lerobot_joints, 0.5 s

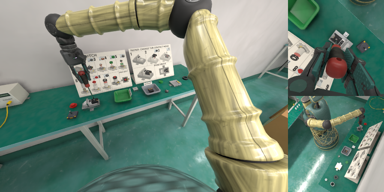R joints 126 -1 76 83 -53 -82 38, 643 280 219, 2 1 -100, -62 79 0, 31. Torso joints 440. Head -6 41. Camera 134 -9 496, 75 -8 -66, -10 -99 0
{"j1.pos": 126.4, "j2.pos": -0.6, "j3.pos": 75.7, "j4.pos": 82.6, "j5.pos": -52.7, "j6.pos": -81.7, "j7.pos": 37.9, "grip.pos": 27, "t1.pos": 439.7, "pan.pos": -6.0, "tilt.pos": 41.1}

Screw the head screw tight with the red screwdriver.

{"j1.pos": 118.9, "j2.pos": 0.6, "j3.pos": 84.6, "j4.pos": 81.9, "j5.pos": -60.2, "j6.pos": -88.8, "j7.pos": -20.4, "grip.pos": 0, "t1.pos": 440.1, "pan.pos": -5.8, "tilt.pos": 41.0}
